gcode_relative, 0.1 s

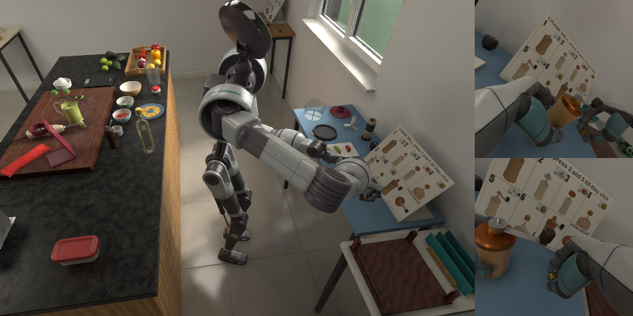R 693 -134 916, 0 0 -100, 99 15 0, 10, tips 21 39 153, 34 69 155, 9 69 154. L 647 2 913, 41 -88 -26, -91 -42 0, 44, tips 22 -24 153, 33 -88 154, 9 -89 154. Base. Camera 217 -1126 2036, -12 71 -69, 99 17 0

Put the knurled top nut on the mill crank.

T1 G91 G1 X4.1 Y-0.7 Z22.4 A0.0 B-0.3 C1.8 S0.0
T2 G91 G1 X0.0 Y0.0 Z0.0 A0.0 B0.0 C0.0 S30.0
